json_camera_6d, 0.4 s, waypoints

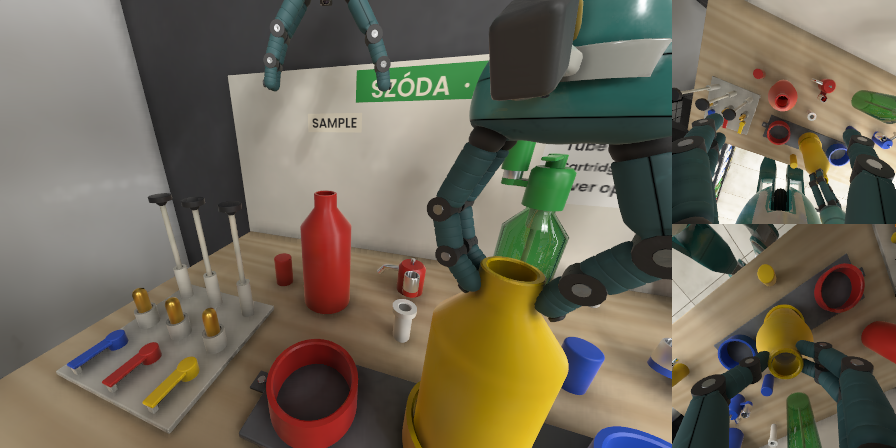R 116 36 159, -1 93 37, -65 -28 70, 26, tips 0 -22 145, 12 20 146, -12 22 146. L -11 -193 318, -1 93 37, 100 1 1, 126, tips 0 75 145, 12 -74 147, -12 -74 147. Base. Camera 300, 0 -93 -37
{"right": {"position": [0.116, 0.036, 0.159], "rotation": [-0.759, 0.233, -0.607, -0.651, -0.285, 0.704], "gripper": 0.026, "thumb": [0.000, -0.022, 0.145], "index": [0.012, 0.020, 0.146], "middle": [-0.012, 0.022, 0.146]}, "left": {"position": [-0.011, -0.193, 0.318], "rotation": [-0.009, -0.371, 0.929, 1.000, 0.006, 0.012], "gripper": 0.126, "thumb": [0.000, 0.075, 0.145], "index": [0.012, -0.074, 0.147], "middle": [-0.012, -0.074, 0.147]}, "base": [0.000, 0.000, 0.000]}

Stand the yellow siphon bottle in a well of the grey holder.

{"right": {"position": [0.116, 0.037, 0.159], "rotation": [-0.759, 0.233, -0.608, -0.651, -0.283, 0.704], "gripper": 0.034, "thumb": [0.000, -0.027, 0.145], "index": [0.012, 0.025, 0.146], "middle": [-0.012, 0.027, 0.146]}, "left": {"position": [-0.011, -0.193, 0.318], "rotation": [-0.009, -0.371, 0.929, 1.000, 0.006, 0.012], "gripper": 0.126, "thumb": [0.000, 0.075, 0.145], "index": [0.012, -0.074, 0.147], "middle": [-0.012, -0.074, 0.147]}, "base": [0.000, 0.000, 0.000]}
